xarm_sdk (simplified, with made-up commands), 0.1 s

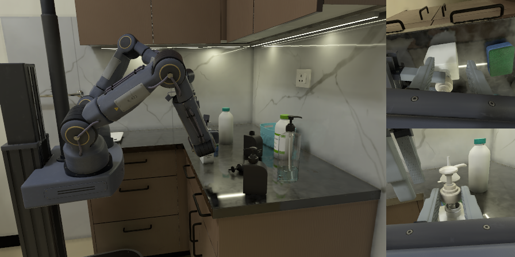R 538 -23 142, 34 94 0, 94 -34 1, 31. L 491 14 160, 12 -4 -99, 34 94 0, 48. Base. Camera 182 -1076 411, 27 94 -22, 96 -28 -3
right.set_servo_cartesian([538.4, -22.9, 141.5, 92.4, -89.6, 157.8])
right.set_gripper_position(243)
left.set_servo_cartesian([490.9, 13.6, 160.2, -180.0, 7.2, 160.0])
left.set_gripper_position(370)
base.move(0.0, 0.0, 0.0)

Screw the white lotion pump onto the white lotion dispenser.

right.set_servo_cartesian([538.3, -23.8, 134.6, 103.9, -89.6, 146.4])
right.set_gripper_position(5)
left.set_servo_cartesian([528.8, -10.8, 169.4, -180.0, 1.2, 160.0])
base.move(0.1, 0.1, 0.0)
